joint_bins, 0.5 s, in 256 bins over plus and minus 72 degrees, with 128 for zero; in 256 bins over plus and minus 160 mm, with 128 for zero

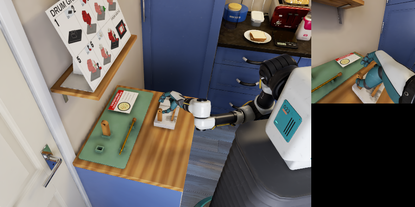R joints -20 17 122 -44 -72 110, 361 -415 146, 63 -23 -74, 2 -95 31, 46, tips 15 16 125, 23 77 126, 6 77 126, -10 40 66, -22 39 59. Torso joints 446. Base. Camera 540 404 979, -12 -70 -70, -99 17 0

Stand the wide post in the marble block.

136 138 125 149 148 73 122 128 128 128 128 128 128 128 128 128 128 128 128 128 128 128 128 128 128 128
